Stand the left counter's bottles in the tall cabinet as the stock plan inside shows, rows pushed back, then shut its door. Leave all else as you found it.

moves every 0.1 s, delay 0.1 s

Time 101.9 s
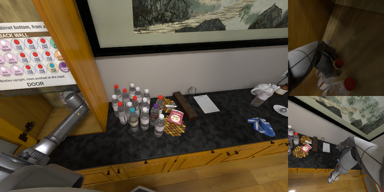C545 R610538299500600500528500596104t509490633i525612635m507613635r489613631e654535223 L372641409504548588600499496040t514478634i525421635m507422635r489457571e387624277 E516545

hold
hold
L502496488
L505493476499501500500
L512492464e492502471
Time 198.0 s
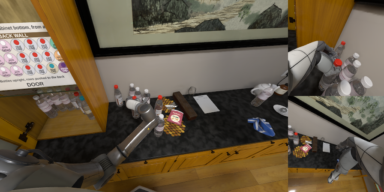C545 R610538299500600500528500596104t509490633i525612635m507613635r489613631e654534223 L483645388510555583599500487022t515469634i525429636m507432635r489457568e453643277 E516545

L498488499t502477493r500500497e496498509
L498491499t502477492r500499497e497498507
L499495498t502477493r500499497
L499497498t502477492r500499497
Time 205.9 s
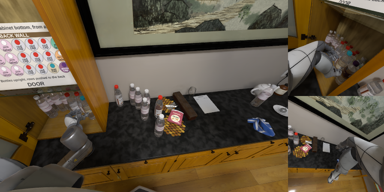C545 R610538299500600500528500596104t509490633i525612635m507613635r489613631e654535224 L410637350514552584599500483039t514477634i526421636m507422635r489456571e387627228 E516545

L554499485e536522504
L554499493e538523512
L553499500501501500500e539523519
L553499508e540521525
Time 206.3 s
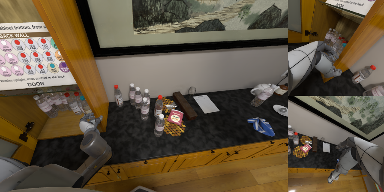C545 R610538299500600500528500596104t509490633i525612635m507613635r489613631e654535224 L433636345514551585599500484039t514477634i526421636m507422635r489456571e402636229 E516545

L554499513e542519530
L553498517501502499500e542516532
L552498518e538513534
L551498519500502500500e529508544
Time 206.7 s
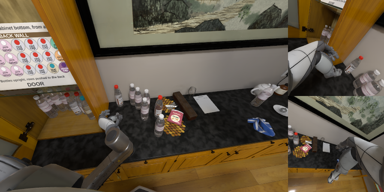C545 R610538299500600500528500596104t509490633i525612635m507613635r489613631e654535224 L456636351515550585599500483039t514477634i526421636m507422635r489456571e420645241 E516545

L550498520500502500500e528504544
L549498521501502499500e535502537
L549498520501502499500e540501531
L549498519e540499529
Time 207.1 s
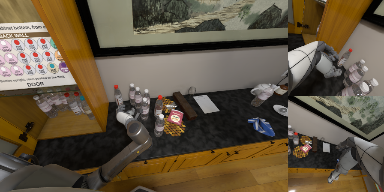C545 R610538299500600500528500596104t509490633i525612635m507613635r489613631e654535224 L478636360516549586598500481039t514477634i526421636m507422635r489456571e435647258 E516545

L547498519500502500500
L539498516
L529499512500502499500
L515499506
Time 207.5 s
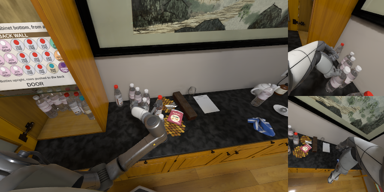C545 R610538299500600500528500596104t509490633i525612635m507613635r489613631e653534224 L497635367517549586598501480039t514477634i526421636m507422635r489456571e451646269 E516545

hold
hold
hold
hold
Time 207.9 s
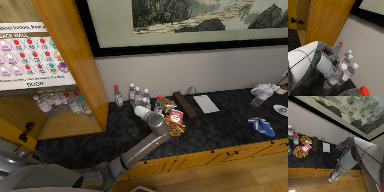C545 R610538299500600500528500596104t509490633i525612635m507613635r489613631e654534224 L500635369519549585598500479039t514477634i526421636m507422635r489456571e454645270 E516545

hold
hold
L498500500
hold
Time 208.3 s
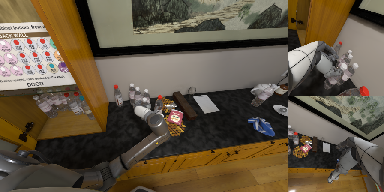C545 R610538299500600500528500596104t509490633i525612635m507613635r489613631e653534224 L500635369519549585598500479039t514477634i526421636m507422635r489456571e454645270 E516545

hold
hold
hold
L499506510
L500514521e500496515
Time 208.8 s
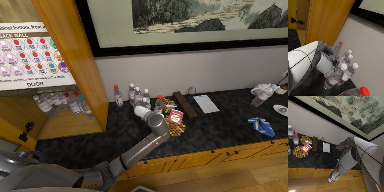C545 R610538299500600500528500596104t509490633i525612635m507613635r489613631e654534224 L500635369519549585598500479039t514477634i526421636m507422635r489456571e454645271 E516545

L501518528e501495519
L501518528t500498500i500502500m500502500e503495519
L500513521t500495499i500504499
L499508513t500498500i500502500m500501500
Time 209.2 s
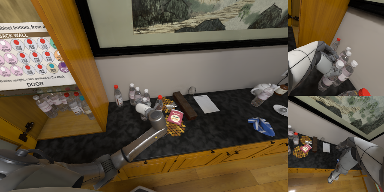C545 R610538299500600500528500596104t509490633i525612635m507613635r489613631e654534223 L501643381518549585598500479038t514477634i525422636m507422635r489456571e454643277 E516545

L499503505
L499500501i500499500
hold
Lt501497500i500505500m500503500
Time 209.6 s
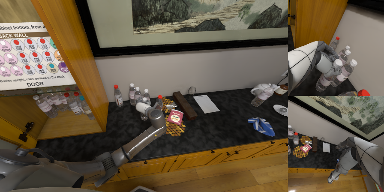C545 R610538299500600500528500596104t509490633i525612635m507613635r489613631e654534224 L501644383519549585598500479035t514475634i526424636m507423635r489456571e455643279 E516545

Lt501493500i500508500m500507500
Lt501494500m500510500
Lt501495500i500506500m500505500
Lt500500499i500501500m500505500
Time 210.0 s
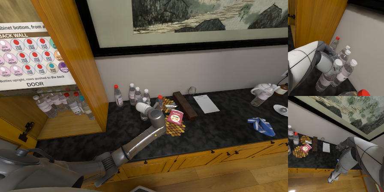C545 R610538299500600500528500596104t509490633i525612635m507613635r489613631e654534223 L501645383519549585598500479025t515471635i526429636m507430635r489456571e455643279 E516545

Lt501491498i499506499m500502499r500500499
Lt502482495i498510497m499506497r500500497
Lt503474492i498513495m499509495
L499498499t502476493r500500497
L499496499t502476493i498513496r500500497
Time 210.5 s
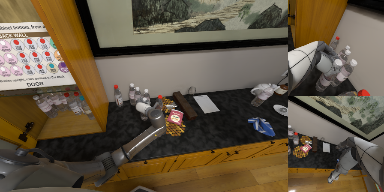C545 R610538299500600500528500596104t509490633i525612635m507613635r489613631e654534223 L501645383519549585598500479022t515470634i525430636m506432634r489456569e455643279 E516545

L499492499t502476493m500509497r500500497
L499488499t502476492r500500497
L499489498t502476492i499513496r500499497
Lt502476492r500499497
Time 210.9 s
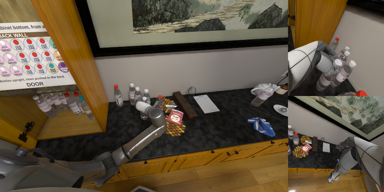C545 R610538299500600500528500596104t509490633i525612635m507613635r489613631e654534223 L501642383519549585598500479022t515470634i525430636m507432635r489456565e455643279 E516545

L498496498t502477492r500499497
Lt502477492r500499497
Lt502477492
Lt502477493r500499499
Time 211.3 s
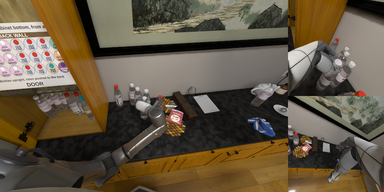C545 R610538299500600500528500596104t509490633i525612635m507613635r489613631e654534223 L501641383519549585598500479022t515469634i526430636m507432635r489455561e455643279 E516545

Lt502477493r500499499
Lt501477493
Lt501477493
Lt501476492
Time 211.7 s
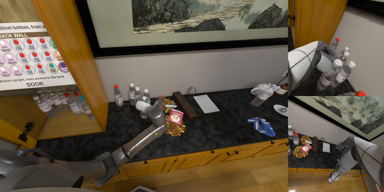C545 R610538299500600500528500596104t509490633i525612635m507613635r489613631e654534223 L501641383519549585598500479022t515470634i526430636m507432635r489454560e455643279 E516545

L495498496t501476492
L484497490t501476492
L472496482501499500500t501476492
L461496475t501476492e470507479
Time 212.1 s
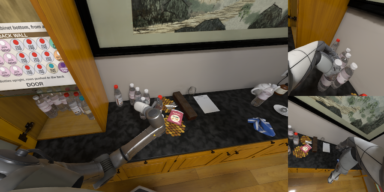C545 R610538299500600500528500596104t509490633i525612635m507613635r489613631e653534223 L496641380519549585598500479022t515470634i526430636m507432635r489454560e453643277 E516545

L454496471500499500500t501477493e464506475
L452497469500499500500t501477493e463505471
L452497469t501477493e464503468
L453497469500498500500t501476492e464501468
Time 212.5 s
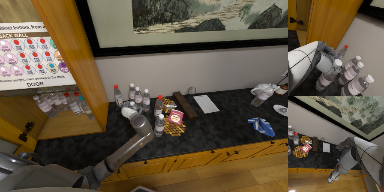C545 R610538299500600500527500596104t509490633i525612635m507613635r489613631e654534223 L478640369518549585598500480022t515470634i526430636m507432635r489454560e439646266 E516545

L453496469t501476492e463497467
L452497470501498500500t501476492e462494465
L451497470501498500500t501476492e462491464
L451498469500498500500t501477493e462489463
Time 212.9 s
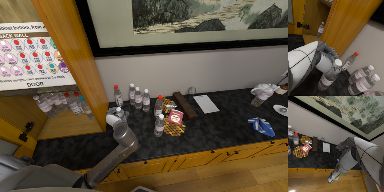C545 R610538299500600500528500596104t509490633i525612635m507613635r489613631e654535223 L458639356517548586598499481022t515470634i526430636m507432635r489454560e422645251 E516545

L451498470500498500500t501477493e462485463
L451497473500498500500t501477492e463481464
L450497477500497500500t501476492e463477466
L448498483t501476492e464475471
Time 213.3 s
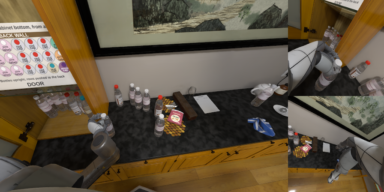C545 R610538299500600500528500596104t509490633i525612635m507613635r489613631e654535224 L437638344515549586599499484022t515470634i526431636m507432635r489454560e405639234 E516545

L447499491501497500500t501477493e467475477
L447498500501497500500t501477493e482483480
L447498508500497500500t501477493e490488486
L448498514500496500500t501476492e497496494
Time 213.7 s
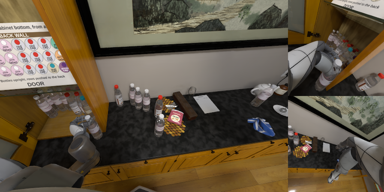C545 R610538299500600500528500596104t509490633i525612635m507613635r489613631e655535224 L415638342512549587599498487022t515470634i526431636m507432635r489454560e392628223 E516545

L448498518500496500500t501476492e495497502
L449499521500497500500t501476492e487494510
L449499523500497500500t501476492e487495514
L449499524t501477493e495501515
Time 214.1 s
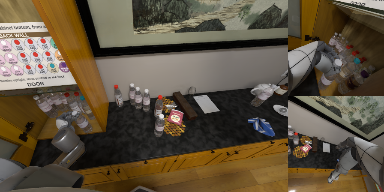C545 R610538299500600500528500596104t509490633i525612635m507613635r489613631e654535224 L392638351509549587600498491022t515470634i526431636m507432635r489454560e387625223 E516545

L450499523t501477493e493499516
L450499522t501477492e484491517
L449498521501500500500t501476492e478485517
L447498519501503500500t501476492e476480514
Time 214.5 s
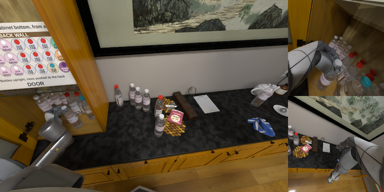C545 R610538299500600500528500596104t509490633i525612635m507613635r489613631e654535224 L371639361509549587600497491022t515470634i526431636m507432635r489454560e382623229 E516545

L447497516500505500500t501477493e475477511
L451495513500507500500t501477493e476475510
L459494513500507500500t501477493e479478512
L473495516500505500500t501477492e485486517
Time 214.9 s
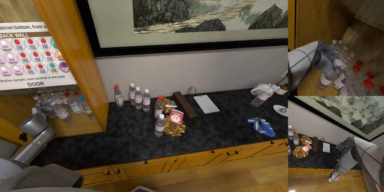C545 R610538299500600500528500596104t509490633i525612635m507613635r489613631e655535223 L350638369517549586598497482022t515470634i526431636m507432635r489454560e372613233 E516545

L485497521500502501500t501476492e492494523
L494499527t501476492e498501529
L499501528501500500500t500477492e501504530
L500502524t500477493
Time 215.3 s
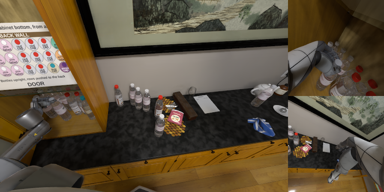C545 R610538299500600500528500596104t509490633i525612635m507613635r489613631e655535224 L344638379520549585598497479022t515470634i526431636m507432635r489454560e368609242 E516545

L500500518t500477493
L500499513t500477493
L500499510t500477493
L500498509t500476492
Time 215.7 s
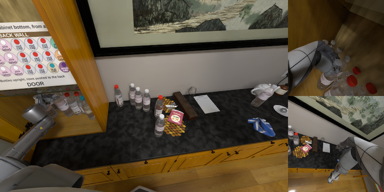C545 R610538299500600500528500596104t509490633i525612635m507613635r489613631e655535223 L344640387520548585598497478022t515470634i526431636m507432635r489454560e369611251 E516545

L500499507t500476492
L501500503t500476492
L501503499499500501500t500486496i499508498m500506498
L501501498t500498500i500501500m500501500
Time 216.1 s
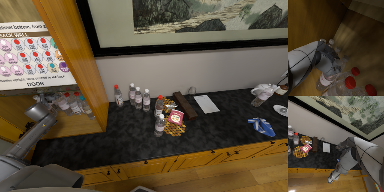C545 R610538299500600500528500596104t509490633i525612635m507613635r489613631e655535223 L343641390520548585598497479022t515470634i526431636m507432635r489454560e370612255 E516545

Lt500501500i500499500m500499500
hold
Lt500500499i500499500m500499500
Li500499500m500499500
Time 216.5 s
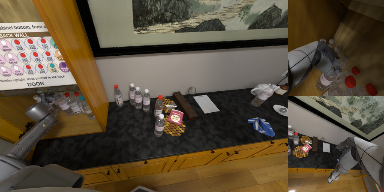C545 R610538299500600500528500596104t509490633i525612635m507613635r489613631e654535224 L343641391520549585598498479026t515472634i526429636m507431635r489454560e369612256 E516545

Lt500503500i500496500m500495500
Lt499507500i499492500m500492500r500502504
Lt499507500m500492500r500503507
Lt499504500i500496500r500503507
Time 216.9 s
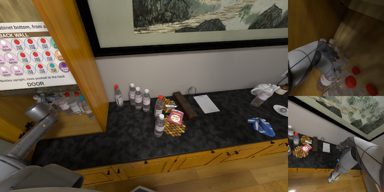C545 R610538299500600500528500596104t509490633i525612635m507613635r489613631e655535223 L343641390520549585598498479036t514477634i526423636m507425635r489455562e370612255 E516545

Lt500499500r500501506
Lr500500505
hold
hold
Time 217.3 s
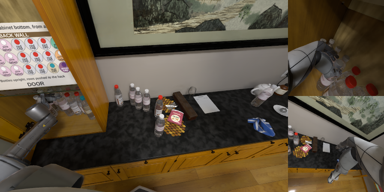C545 R610538299500600500528500596104t509490633i525612635m507613635r489613631e655535224 L343641390520549585598498479040t514477634i526421636m507421635r489457570e370612255 E516545

hold
hold
L501498498
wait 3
L502496488
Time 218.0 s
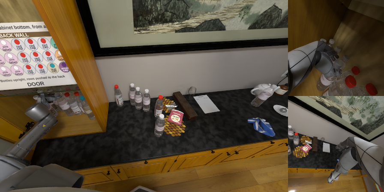C545 R610538299500600500528500596104t509490633i525612635m507613635r489613631e655535224 L344641390520549585598498479039t514477634i526421636m507421635r489457571e370612255 E516545

L506493477e495495479
L516493469e496496471
L527494467500501500500
L538496468500502500500
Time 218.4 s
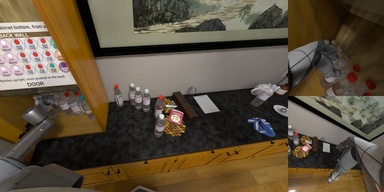C545 R610538299500600500528500596104t509490633i525612635m507613635r489613631e655535223 L347639382520549585598498479039t514477634i526421636m507421635r489457571e368611247 E516545

L546498470500502500500e510508472
L550500473500502500500e511509475
L551501475500503500500e513510478
L552501475500503500500e516512480
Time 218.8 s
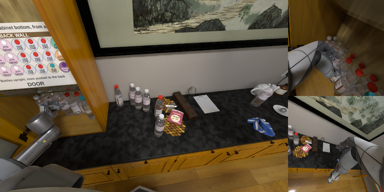C545 R610538299500600500528500596104t509490633i525612635m507613635r489613631e654535224 L365638370521550584597498477039t514477634i526421636m507421635r489457571e372614235 E516545

L552501475500503500500e517513482
L552501475499503500500e518513484
L553501476499503500500e520514485
L553501477500503500500e521514486
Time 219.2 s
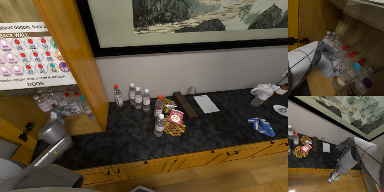C545 R610538299500600500528500596104t509490633i525612635m507613635r489613631e654535224 L387639359523551583597498474039t514477634i526421636m507421635r489457571e379619226 E516545

L552502477500503500500e522515487
L552502477500504500500e524515488
L553501478e526515490
L554500481499503500500e527516494
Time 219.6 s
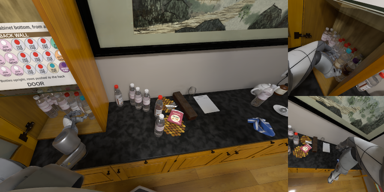C545 R610538299500600500528500596104t509490633i525612635m507613635r489613631e654535224 L409639349526551582596499471039t514477634i526421636m507421635r489457571e389626221 E516545

L554501484499504500500e529517498
L555500488500504500500e530518502
L556499491500504500500e531518506
L556498493499505500500e532517509
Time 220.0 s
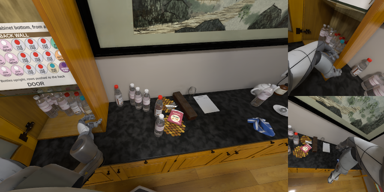C545 R610538299500600500528500596104t509490633i525612635m507613635r489613631e654535224 L432640342528552581594499467039t514477634i526421636m507421635r489457571e402633219 E516545

L556497494499505499500e534517511
L556496495500505499500e535516512
L556496496500505500500e533514515
L557496497500505500500e524513526
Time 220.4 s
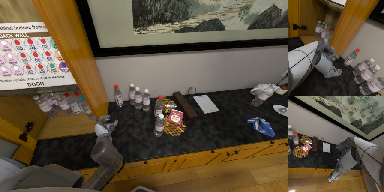C545 R610538299500600500528500596104t509490633i525612635m507613635r489613631e654535224 L456638340533553579593499462039t514477634i526421636m507421635r489457571e416640223 E516545

L556495497500505500500e516512536
L555495496499506500500e512510545
L555495496499506500500e512508553
L555495496499505500500e522507548
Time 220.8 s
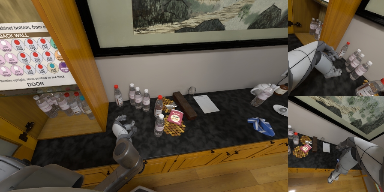C545 R610538299500600500528500596104t509490633i525612635m507613635r489613631e654535224 L481637338537553576590500456039t514477634i526421636m507421635r489457571e425645237 E516545

L555495496499505500500e535506532
L556495496499505500500e543504519
L554495496499505500500e543501513
L544495496500504500500e536500510
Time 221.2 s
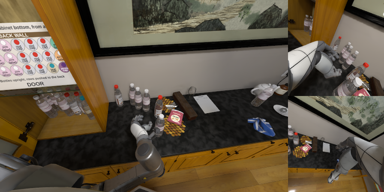C545 R610538299500600500528500596104t509490633i525612635m507613635r489613631e654535224 L505635336541554573587500451039t514477634i526421636m507421635r489457571e439648251 E516545

L532496497500504500500e527499508
L517498498
L504499499
hold
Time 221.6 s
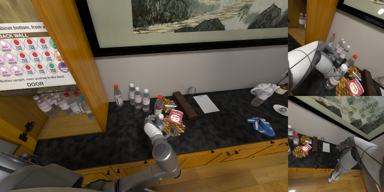C545 R610538299500600500528500596104t509490633i525612635m507613635r489613631e653534224 L520634335544554571585500447039t514477634i526421636m507421635r489457571e450648254 E516545

hold
hold
hold
L498500500
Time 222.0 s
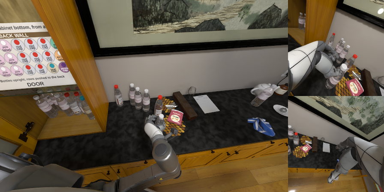C545 R610538299500600500528500596104t509490633i525612635m507613635r489613631e654534224 L520634335545554571585500447039t514477634i526421636m507421635r489457571e450648254 E516545

hold
hold
hold
L503508508
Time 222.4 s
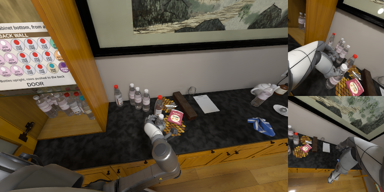C545 R610538299500600500528500596104t509490633i525612635m507613635r489613631e654534224 L520634335545554571585500447039t514477634i526421636m507421635r489457571e450648254 E516545

L507516518
L510519524
L510520525t500498500i500502499m500501500e506498518
L507516519t500497500i499503500e504498516
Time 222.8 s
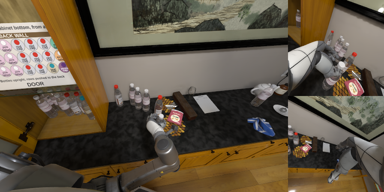C545 R610538299500600500528500596104t509490633i525612635m507613635r489613631e654534224 L524641344545554571585500447039t514477634i526421636m507421635r489457571e451647257 E516545

L503510512t501490498i499506499m499504499r500500498
L501503505t500499500i499500500m499500500r500500501
Lt500502500i500499500m500501500r500500501
Lt499505501
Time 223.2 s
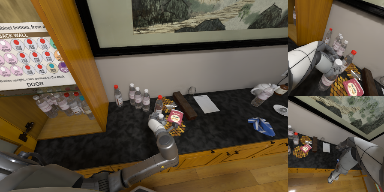C545 R610538299500600500528500596104t509490633i525612635m507613635r489613631e654534224 L526645348545554571585500447031t515472634i525425635m506423635r489457571e452647262 E516545

Lt500501500i501501500
Lt501495500i500505500m500504500
Lt501491500i500509500m500507500
Lt502490500i500505500m500510500
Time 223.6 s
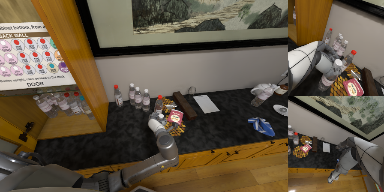C545 R610538299500600500528500596104t509490633i525612635m507613635r489613631e654534224 L526644348545554571585500447030t515473634i526426635m507425635r489457572e452647262 E516545

Lt500502500m500504500
Li500500499m500504500
Lt501491498i499507499m500502499r500500499
Lt502481495i499510497m500506497r500500497
